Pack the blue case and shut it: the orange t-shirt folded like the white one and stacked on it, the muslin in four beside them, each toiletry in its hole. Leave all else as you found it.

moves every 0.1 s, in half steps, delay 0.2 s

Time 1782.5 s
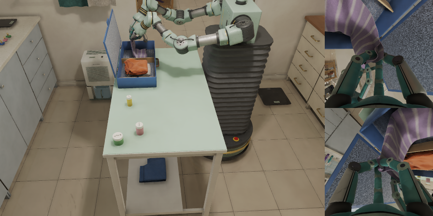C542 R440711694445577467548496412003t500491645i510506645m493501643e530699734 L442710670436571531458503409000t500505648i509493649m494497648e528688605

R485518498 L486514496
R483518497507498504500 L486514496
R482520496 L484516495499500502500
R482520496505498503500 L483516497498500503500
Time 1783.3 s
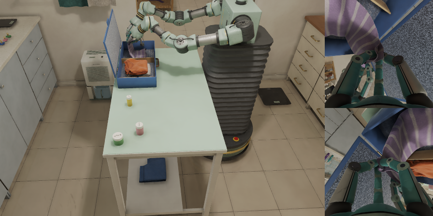C542 R433718693444577470549502413003t500491645i510506645m493501643e529699730 L436716670434569530458500409000t500505648i509492649m494497648e529689608

R497520498505498503500 L489518495
R502518497506496501500 L493518496
R506518499506496501500 L497518498499500502500
R508516498507494500500 L502520497
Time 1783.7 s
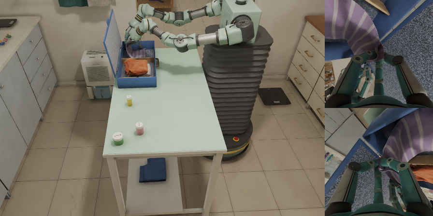C542 R431721693442577471550505414003t500491645i510506645m493501643e529699729 L433719670434569530458499409000t500505648i509492649m494497648e529688611

R511516497507494500500 L507520497498498499500
R513514499508494498500 L511520497498498496500
R515514498508494498500 L515520498499498494500
R517514499508494498500 L518520497499498494500
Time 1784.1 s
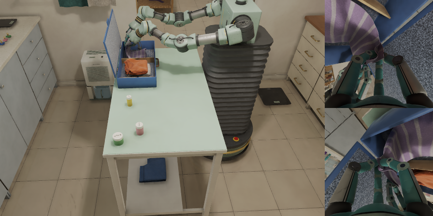C542 R431725693443578472553508415003t500491645i510506645m493501643e530700728 L432723669433569529458498409000t500505648i509492649m494497648e529689612

R517514499508492498500 L521520497499498494500
R518512497508492498500 L521518497496498495500
R517510499508494498500 L523516498496500495500
R517508499507494500500 L523514498497500493500
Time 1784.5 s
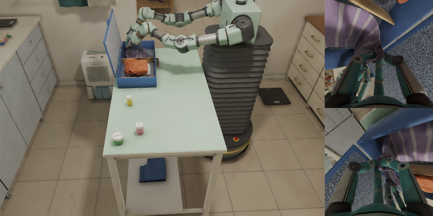C542 R433728693445579474556511418003t500491645i510506645m493501643e530702729 L434727669435571528459499409000t500505648i509492649m494497648e530691612

R517508499507494500500 L521514497500500493500
R517508499506494499500 L520512498500500493500
R519508500507494497500 L520510498500500493500
R519508500507494497500 L520508498500500493500
